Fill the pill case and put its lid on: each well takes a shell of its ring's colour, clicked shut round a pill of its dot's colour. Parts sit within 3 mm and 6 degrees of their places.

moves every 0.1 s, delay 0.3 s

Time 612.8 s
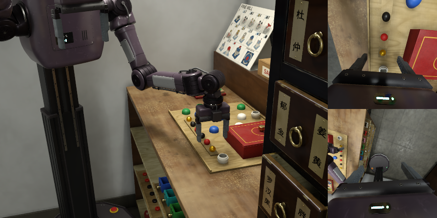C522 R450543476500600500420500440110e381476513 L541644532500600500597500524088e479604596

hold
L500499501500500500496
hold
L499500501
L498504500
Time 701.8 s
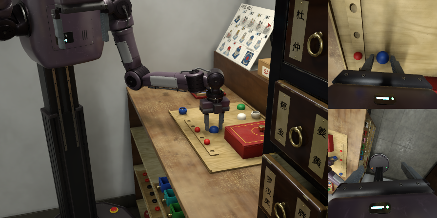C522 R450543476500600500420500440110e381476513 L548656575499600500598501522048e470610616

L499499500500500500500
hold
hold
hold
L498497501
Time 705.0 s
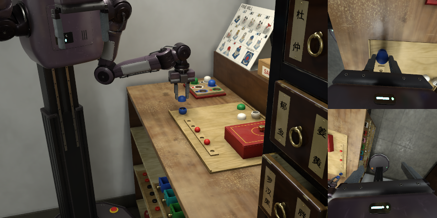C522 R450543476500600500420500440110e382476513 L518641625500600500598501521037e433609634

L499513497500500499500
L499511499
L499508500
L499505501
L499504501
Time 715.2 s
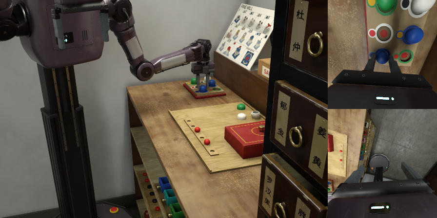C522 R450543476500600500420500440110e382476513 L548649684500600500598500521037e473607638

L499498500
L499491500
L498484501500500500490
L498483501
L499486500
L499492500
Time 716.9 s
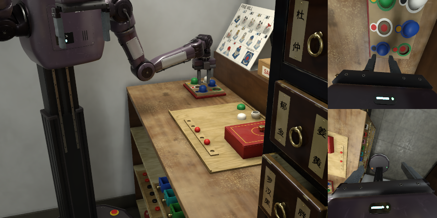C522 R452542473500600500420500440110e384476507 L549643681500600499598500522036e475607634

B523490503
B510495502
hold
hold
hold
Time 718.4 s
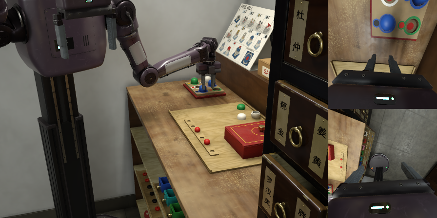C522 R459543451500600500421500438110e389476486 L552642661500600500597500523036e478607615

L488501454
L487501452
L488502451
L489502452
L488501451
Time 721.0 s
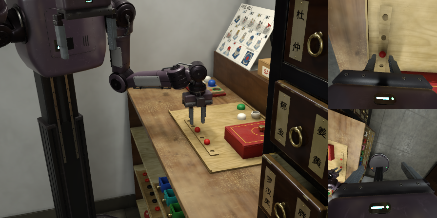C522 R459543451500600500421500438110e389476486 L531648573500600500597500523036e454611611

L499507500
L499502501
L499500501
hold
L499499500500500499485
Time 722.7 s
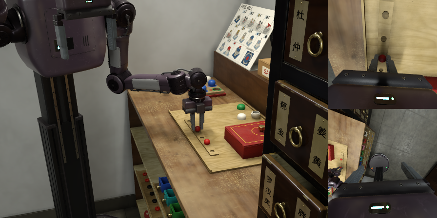C522 R459543451500600500421500438110e389476486 L531654573501600500597499523023e451611608

L521496511500512500500
L524497513500516500500
L525496514500517500500
L526496515500517500500
L526496514500517500500
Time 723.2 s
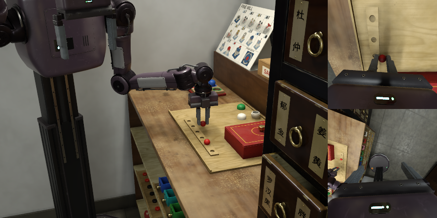C522 R459543451500600500421500438110e389476486 L539650576500600500599500513023e457612606

L526496514500517499500
L526496514500517499500
L526496514500518500500
L526496514500518500500
L526496514500517499500
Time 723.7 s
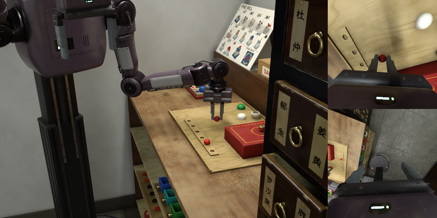C522 R459543451500600500421500438110e389476486 L554648584500600500598500480023e468612600

L526496514500517499500
L526496514500517499500
L526496514500517500500
L526495514500517500500
L525495514500517499500
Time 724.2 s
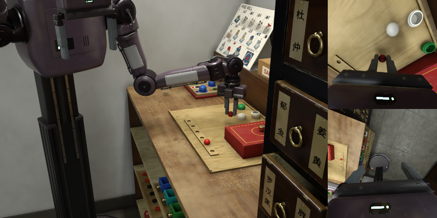C522 R459543451500600500421500438110e389476486 L568647590500600500587500451023e481609596

L525496514500517499500
L524496513500517499500
L522496512500517499500
L518497510500517499500
L515497508500517500500
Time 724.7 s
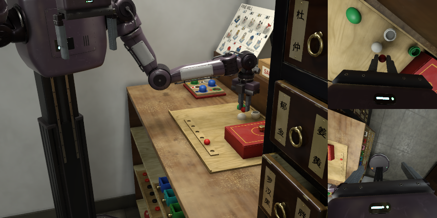C522 R459543451500600500421500438110e389476486 L585645599500600500563500423023e495603595

L512497507500516500500
L509497506500514499500
L505497504500510499500
L502498502500505500500
L500498501500502500500
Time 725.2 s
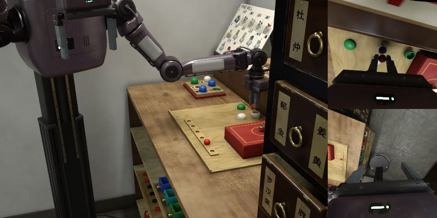C522 R459543451500600500421500438110e389476486 L596644604500600499535500406023e506596597

L499498500500501499500
L499499500
hold
hold
hold
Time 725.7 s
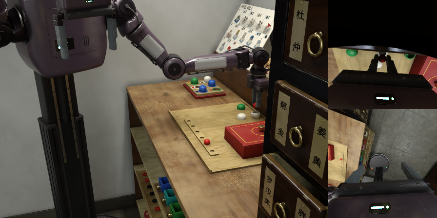C522 R459543451500600500421500438110e389476486 L598644605500600499525499403023e507594598

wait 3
L497498500
L497498500500501500500
hold
L499498500
hold
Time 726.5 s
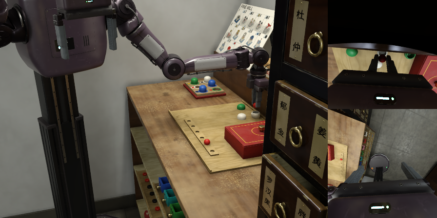C522 R459543451500600500421500438110e389476486 L598644605500600499525499403023e507594598

L499500500
L499505500501499500500
L500510500
L499513500
L499512500
L498509500
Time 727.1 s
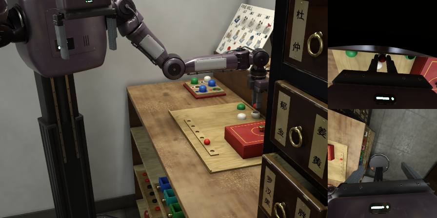C522 R459543451500600500421500438110e389476486 L598645605500600500525500403023e507594598

L498505500500500500511
hold
hold
hold
hold
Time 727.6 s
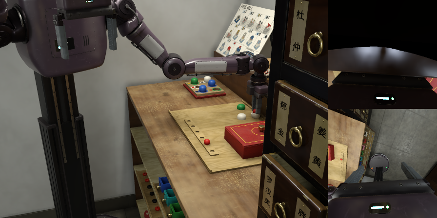C522 R459543451500600500421500438110e389476486 L598651605500600500525500403023e508594599

hold
hold
L496494500
L493490500
L494492500
hold
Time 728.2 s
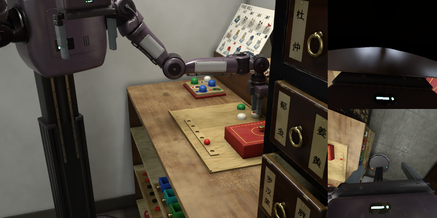C522 R459543451500600500421500438110e389476486 L598651605500600500525500403034e508594599

L498498500500500500514e504496503
L488497500
L476495500
L471495499
L472495499
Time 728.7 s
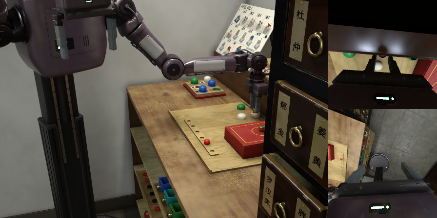C522 R459543451500600500421500438110e389476486 L597648605500600501525501403034e507595599

L479497500
L488499500
L495499500
L497499500
hold
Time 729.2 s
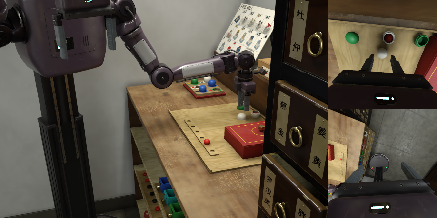C522 R458543451500600500421500438110e389476486 L584646605500600500525500403048e495603596

hold
hold
L498499500
hold
hold
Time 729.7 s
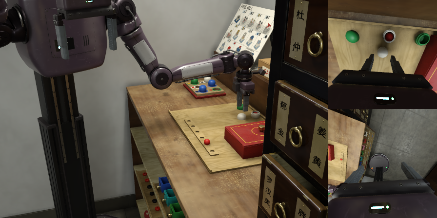C522 R459543451500600500421500438110e389476486 L583646605500600500525500403048e494603596

L499507501
L499514501500501500500
L499517500
L499516500
L499512500
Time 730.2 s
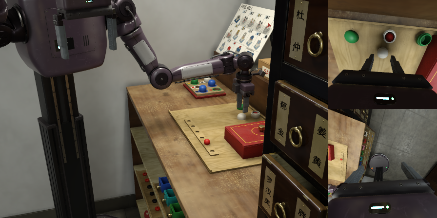C522 R459543451500600500421500438110e389476486 L583649605500600500525500403048e494603596

L499506500
L498502500
hold
hold
L499499500499500500488
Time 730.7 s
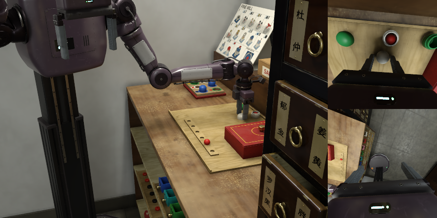C522 R459543451500600500421500438110e389476486 L583656605500600500524501403048e494604597

hold
hold
hold
L499497501
L499492501501500499497
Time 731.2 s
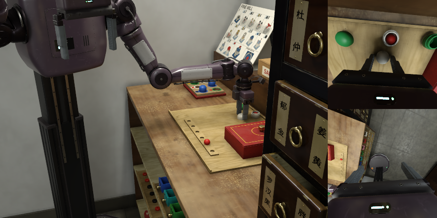C522 R459543451500600500421500438110e389476486 L583656605499600500524500403048e494603597

L499486500
L502479500500500500500
L509473500
L519474501
L527479501
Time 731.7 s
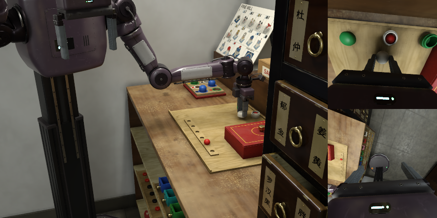C522 R459543451500600500421500438110e389476486 L583652605500600500524500403037e493604597

L527483502
L522486501
L513490501
L505494501
L501497500
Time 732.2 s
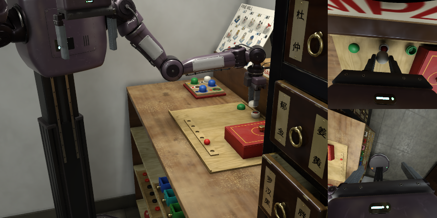C522 R459543451500600500421500438110e389476486 L596641605500600500524500403037e505596598

L501497500
hold
hold
hold
hold
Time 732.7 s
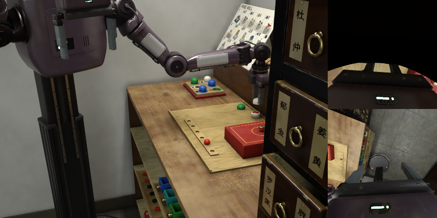C522 R459543451500600500421500438110e389476486 L599639605500600500524500403037e510592599

hold
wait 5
L497501500
L496505499
L496511499
L496515500
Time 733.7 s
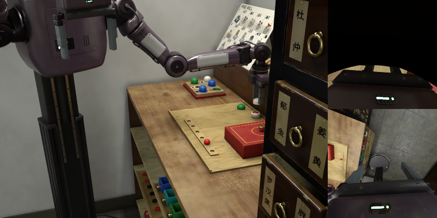C522 R459543451500600500421500438110e389476486 L600639605500600500524500403037e510592599

L497515500
L498513500
L498509500
L498505500
L498503500
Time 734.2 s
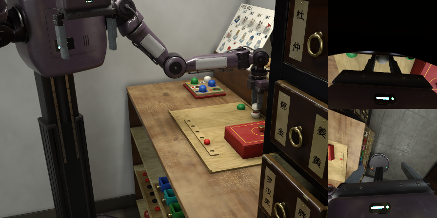C522 R459543451500600500421500438110e389476486 L599646605500600500524500403037e508593599

L498503500
L499503500
L499502500
hold
hold
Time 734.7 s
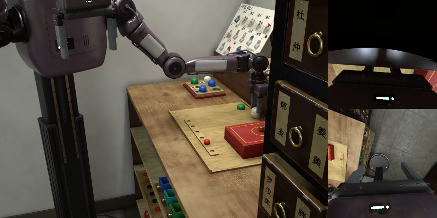C522 R459543451500600500421500438110e389476486 L598650605500600500524500403037e508593599

hold
hold
L498499500500500500508
hold
hold
